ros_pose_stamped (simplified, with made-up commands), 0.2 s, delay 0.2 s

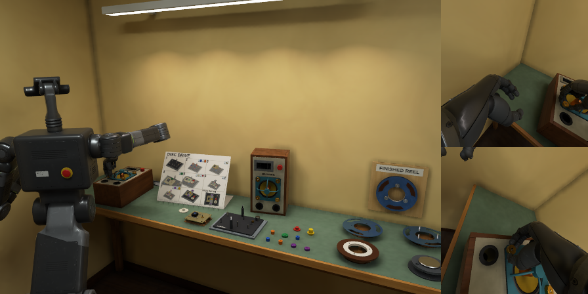R 465 -81 152, 1 0 -100, 84 55 1, 17, tips 15 31 125, 24 65 125, 6 62 126, -10 40 66, -22 39 59. L 403 131 221, 25 -66 -71, -94 -35 0, 29, tips 15 -25 124, 24 -68 125, 6 -69 126, -10 -40 66, -21 -39 60. Base. Camera -1505 -610 836, 96 -7 -26, -8 -100 -2
right_pose: {position: {x: 0.4653, y: -0.0814, z: 0.1525}, orientation: {x: 0.475, y: 0.880, z: 0.002, w: 0.003}}
right_gripper: {position: 0.0174}
right_thumb: {thumb_x: 0.0149, thumb_y: 0.0310, thumb_z: 0.1245}
right_index: {index_x: 0.0238, index_y: 0.0648, index_z: 0.1255}
right_middle: {middle_x: 0.0063, middle_y: 0.0621, middle_z: 0.1263}
right_ring: {ring_x: -0.0099, ring_y: 0.0402, ring_z: 0.0657}
right_little: {little_x: -0.0217, little_y: 0.0394, little_z: 0.0594}
left_pose: {position: {x: 0.4034, y: 0.1308, z: 0.2211}, orientation: {x: 0.758, y: -0.528, z: 0.314, w: 0.219}}
left_gripper: {position: 0.0291}
left_thumb: {thumb_x: 0.0152, thumb_y: -0.0247, thumb_z: 0.1242}
left_index: {index_x: 0.0236, index_y: -0.0683, index_z: 0.1249}
left_middle: {middle_x: 0.0061, middle_y: -0.0692, middle_z: 0.1258}
left_ring: {ring_x: -0.0097, ring_y: -0.0401, ring_z: 0.0661}
left_little: {little_x: -0.0211, little_y: -0.0386, little_z: 0.0600}
base: {forward: 0.0000, left: 0.0000, turn_left: 0.000}

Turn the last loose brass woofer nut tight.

right_pose: {position: {x: 0.4649, y: -0.0813, z: 0.1513}, orientation: {x: 0.511, y: 0.859, z: 0.001, w: 0.003}}
right_gripper: {position: 0.0000}
right_thumb: {thumb_x: 0.0174, thumb_y: 0.0533, thumb_z: 0.1161}
right_index: {index_x: 0.0219, index_y: 0.0515, index_z: 0.1220}
right_middle: {middle_x: 0.0053, middle_y: 0.0518, middle_z: 0.1205}
right_ring: {ring_x: -0.0099, ring_y: 0.0402, ring_z: 0.0627}
right_little: {little_x: -0.0207, little_y: 0.0394, little_z: 0.0564}
left_pose: {position: {x: 0.4033, y: 0.1306, z: 0.2213}, orientation: {x: 0.758, y: -0.528, z: 0.314, w: 0.219}}
left_gripper: {position: 0.0292}
left_thumb: {thumb_x: 0.0152, thumb_y: -0.0241, thumb_z: 0.1242}
left_ring: {ring_x: -0.0098, ring_y: -0.0402, ring_z: 0.0655}
left_little: {little_x: -0.0208, little_y: -0.0386, little_z: 0.0600}
